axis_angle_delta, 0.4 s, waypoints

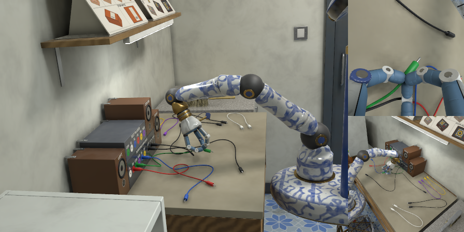R 487 123 44, -51 18 -84, -11 96 27, 2, tips 0 -10 131, 6 3 129, -7 6 132. Base. Camera 29 1586 687, 35 -89 -30, -94 -34 -8

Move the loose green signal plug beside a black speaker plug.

position: 0.0 0.0 1.8; rotation: 0.20 0.90 -0.40 0.1; gripper: 0.0; thumb: 0.0 0.5 -0.3; index: -0.4 -0.2 -0.2; middle: 0.8 -0.7 -0.6
base: 0.0 0.0 0.0
